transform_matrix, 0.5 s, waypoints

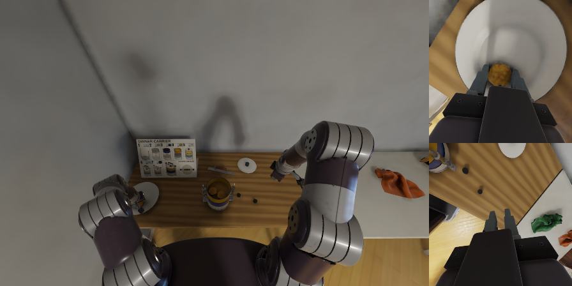R 438 -325 313, 28 -10 -95, 71 -65 28, 20. L 440 487 24, 25 19 -95, 52 -85 -4, 51. Base. Camera 25 0 955, 72 -1 -70, -2 -100 0
right matrix: 0.646 0.710 0.281 0.438 0.755 -0.648 -0.099 -0.325 0.112 0.276 -0.955 0.313; gripper: 0.020
left matrix: 0.819 0.518 0.246 0.440 0.483 -0.855 0.191 0.487 0.309 -0.037 -0.950 0.024; gripper: 0.051
base: 0.000 0.000 0.000

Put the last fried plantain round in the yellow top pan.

left matrix: 0.827 0.504 0.248 0.442 0.470 -0.863 0.186 0.477 0.307 -0.037 -0.951 0.071; gripper: 0.049
